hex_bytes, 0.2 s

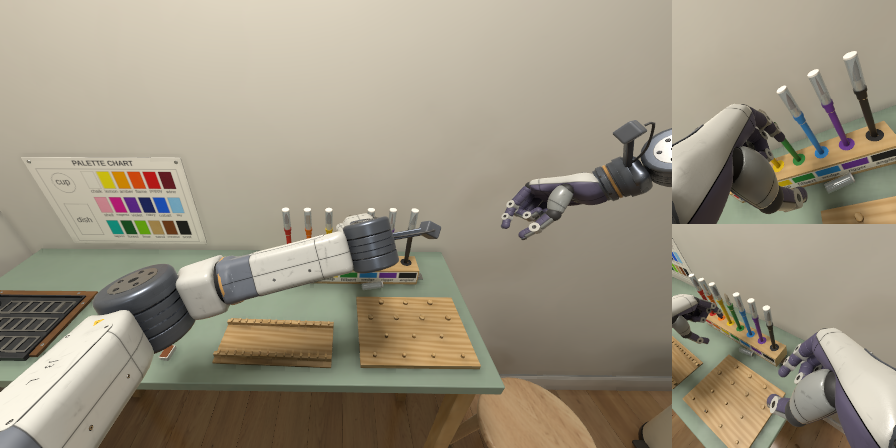R 340 295 442, -57 79 -25, -29 8 95, 13, tips 15 27 125, 15 67 126, 6 43 74, -10 40 66, -21 39 59. L 67 393 498, 10 93 36, 17 34 -93, 41, tips 15 -8 124, 15 -85 126, 7 -43 74, -10 -40 66, -21 -39 60. Base. Camera 557, 0 55 84, 100 0 0

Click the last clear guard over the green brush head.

800800800800800800DDA80080080080080080080080080080080080080080080082383B86E76776C993912800800800800800800800800800800800800800800800800800800
